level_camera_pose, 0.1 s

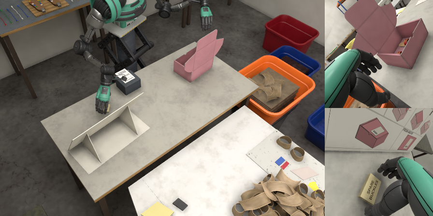R -328 1313 1136, -19 98 1, -4 1 -100, 81, tips 15 -1 124, 21 95 125, 4 95 125, -12 95 121, -27 96 106. L 291 1178 1745, 2 94 -34, -5 34 94, 52, tips 15 -13 124, 21 -80 126, 4 -80 125, -12 -81 121, -27 -82 109. Base. Camera 1341, 1 76 65, 100 -1 0
R418828534481598501496501400081t500500500i500500500m500500500r500500500l500500500 L573795686502594466495534594052t500500500i500500500m500500500r500500500l500500500 B500500500

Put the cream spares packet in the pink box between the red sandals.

R418832534481598501496501400081
